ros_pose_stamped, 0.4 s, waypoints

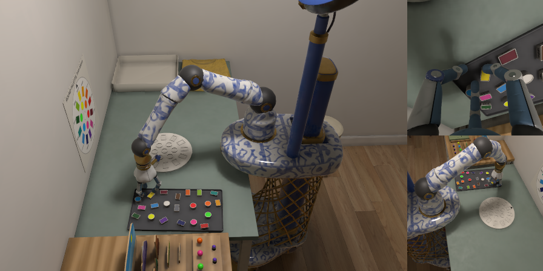R 552 208 29, 0 0 -100, -46 89 0, 33, tips 0 -25 147, 21 12 147, -21 12 147. Base. Camera 347 1234 1262, -3 -74 -67, -100 4 0
pose: {position: {x: 0.5519, y: 0.2077, z: 0.0292}, orientation: {x: -0.238, y: 0.971, z: 0.001, w: 0.003}}
gripper: {position: 0.0334}
thumb: {thumb_x: 0.0000, thumb_y: -0.0249, thumb_z: 0.1469}
index: {index_x: 0.0213, index_y: 0.0122, index_z: 0.1466}
middle: {middle_x: -0.0214, middle_y: 0.0122, middle_z: 0.1466}
base: {forward: 0.0000, left: 0.0000, turn_left: 0.000}

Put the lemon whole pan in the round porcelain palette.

pose: {position: {x: 0.5430, y: 0.2243, z: 0.0417}, orientation: {x: -0.233, y: 0.973, z: 0.002, w: 0.003}}
gripper: {position: 0.0339}
thumb: {thumb_x: 0.0000, thumb_y: -0.0255, thumb_z: 0.1462}
index: {index_x: 0.0216, index_y: 0.0123, index_z: 0.1467}
middle: {middle_x: -0.0217, middle_y: 0.0123, middle_z: 0.1468}
base: {forward: 0.0000, left: -0.0001, turn_left: 0.000}
